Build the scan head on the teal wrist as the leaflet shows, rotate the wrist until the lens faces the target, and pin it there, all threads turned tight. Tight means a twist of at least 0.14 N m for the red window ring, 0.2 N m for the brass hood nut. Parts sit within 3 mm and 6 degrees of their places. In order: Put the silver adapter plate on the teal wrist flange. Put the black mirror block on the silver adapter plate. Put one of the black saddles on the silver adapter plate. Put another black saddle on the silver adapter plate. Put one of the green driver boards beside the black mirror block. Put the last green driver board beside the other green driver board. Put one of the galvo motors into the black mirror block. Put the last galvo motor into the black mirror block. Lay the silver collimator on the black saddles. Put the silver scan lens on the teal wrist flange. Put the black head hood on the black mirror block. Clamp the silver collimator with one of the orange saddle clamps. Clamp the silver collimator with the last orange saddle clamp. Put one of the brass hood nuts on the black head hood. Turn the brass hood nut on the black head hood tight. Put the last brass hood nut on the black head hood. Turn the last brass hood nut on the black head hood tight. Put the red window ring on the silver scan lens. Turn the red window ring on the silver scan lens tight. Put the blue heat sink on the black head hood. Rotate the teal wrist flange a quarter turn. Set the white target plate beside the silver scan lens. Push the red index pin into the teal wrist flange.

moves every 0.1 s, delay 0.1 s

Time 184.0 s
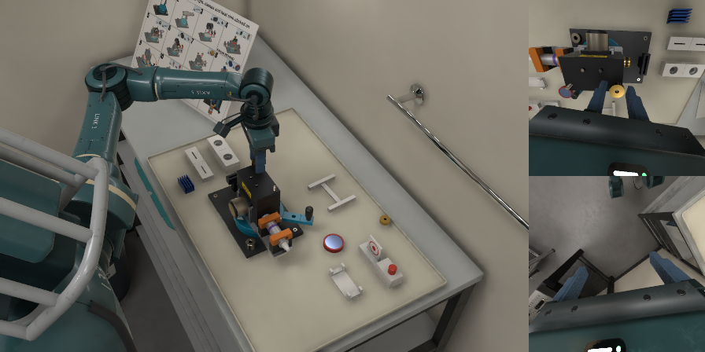C546 R504700304500600500501500600110e465655240 L497736482501600500452500588034e422687487

L500500500500444500500
L500499500500444500500
L500500500500444500500
L500500500500445500500
L500500500500445500500
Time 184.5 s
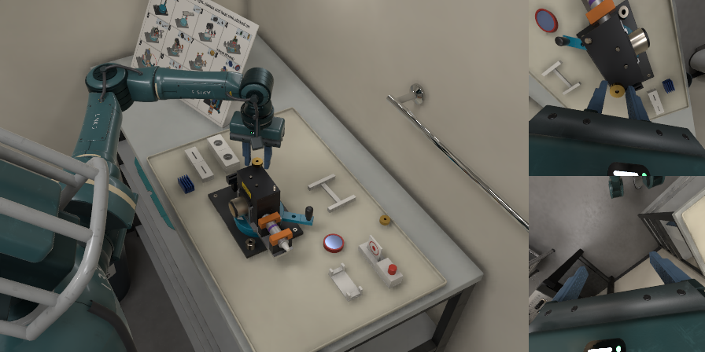C546 R504700304500600500501500600110e465655240 L497737482500600500400500501034e422687487

L500500500501444500500
L500500500501444500500e499503501
L500500500500445499500
L500500500500445499500
L499500500500445500500
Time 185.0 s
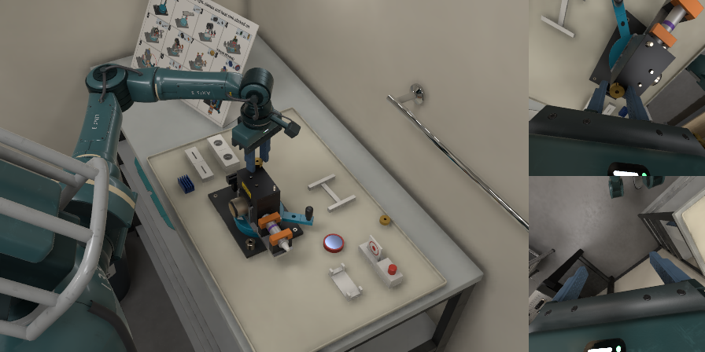C546 R504700304500600500501500600110e465655240 L497736482501600500450501414034e422687487

L500500500500444500500
L500500500500444500500
L500500500500445500500
L500500500500445500500
L500500500500444500500
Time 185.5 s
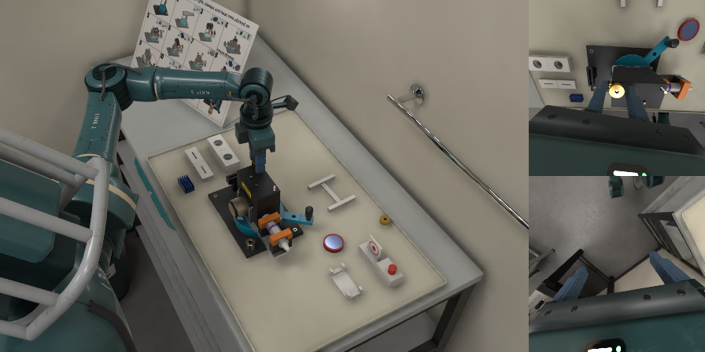C546 R504700304500600500501500600110e465655240 L497736482501600500550500413034e422687487

L500500500500444500500
L500500500500445500500e500503501
L500500500500445500500
L501500500500444500500
L500500500500444500500
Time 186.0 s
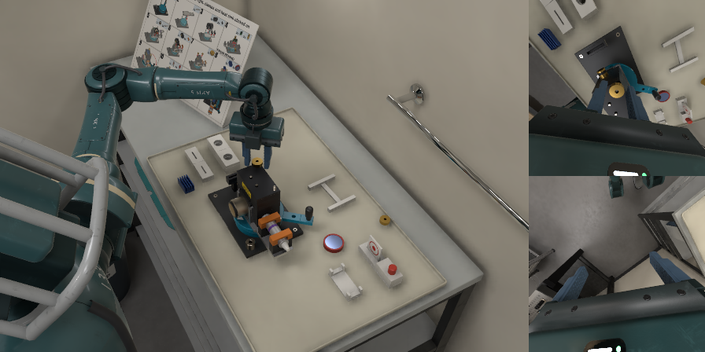C546 R504700304500600500501500600110e465655240 L497736482501600500600499501034e422687487

L500500500500444500500
L500500500500445500500
L500500500500445500500
L500500500500452500466
L500500500500491500500
